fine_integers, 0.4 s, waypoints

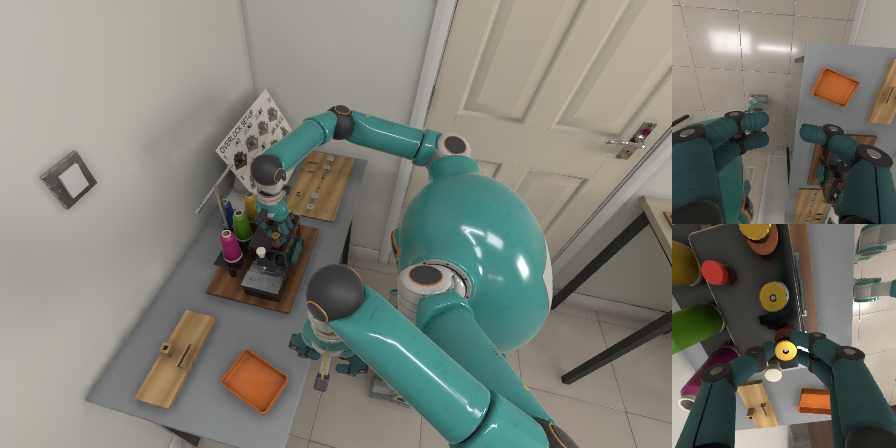R 495 88 184, 1 0 -100, -100 9 -1, 15, tips 0 -16 145, 12 15 146, -12 16 146. L 233 412 313, 1 0 -100, 100 8 1, 30, tips 0 24 129, 12 -23 131, -12 -23 131. Base. Camera 179 618 918, 17 -64 -75, -95 -30 4
49510,8829,18449,-21082,23144,-151,1468,0,-1646,14456,1152,1470,14561,-1151,1594,14612,23308,41151,31345,21240,23045,111,2980,0,2430,12947,1152,-2261,13080,-1151,-2260,13080,0,0,0

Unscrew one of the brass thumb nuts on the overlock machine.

49498,9127,18429,-29067,11832,-125,37,0,-313,13918,1152,549,14239,-1151,410,14206,23323,41166,31294,21247,23049,101,2960,0,2407,12935,1151,-2249,13088,-1152,-2249,13088,-1,0,0
